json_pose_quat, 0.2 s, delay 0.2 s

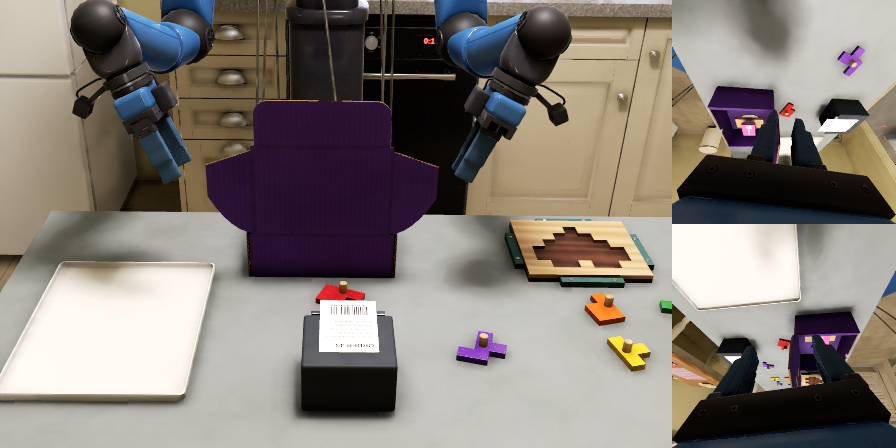R 552 -215 198, 16 43 -89, -98 0 -17, 75. L 550 217 196, 15 -44 -89, 99 0 17, 24. Base. Camera 1676 26 737, -87 0 -49, -1 100 1
{"right": {"position": [0.552, -0.215, 0.198], "rotation": [0.216, -0.701, 0.672, 0.097], "gripper": 0.075}, "left": {"position": [0.550, 0.217, 0.196], "rotation": [0.217, 0.700, 0.673, -0.100], "gripper": 0.024}, "base": [0.000, 0.000, 0.000]}

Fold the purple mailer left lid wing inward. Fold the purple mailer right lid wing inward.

{"right": {"position": [0.552, -0.153, 0.198], "rotation": [0.221, -0.701, 0.671, 0.099], "gripper": 0.021}, "left": {"position": [0.550, 0.159, 0.197], "rotation": [0.219, 0.699, 0.673, -0.099]}}
